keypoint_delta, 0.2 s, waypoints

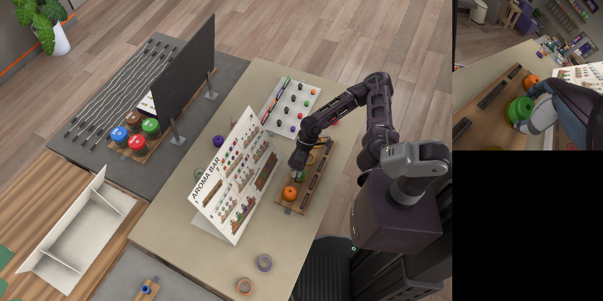R 194 1157 639, 0 100 0, -49 0 -87, 43, tips 13 13 104, 20 68 105, 5 69 105, -8 36 47, -18 35 43. Base. Camera 1201, -7 83 55, 100 8 0

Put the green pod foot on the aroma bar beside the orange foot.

R501506500492500487507500514t501518497i499492499m500491498r500500500l500500500 B500500500
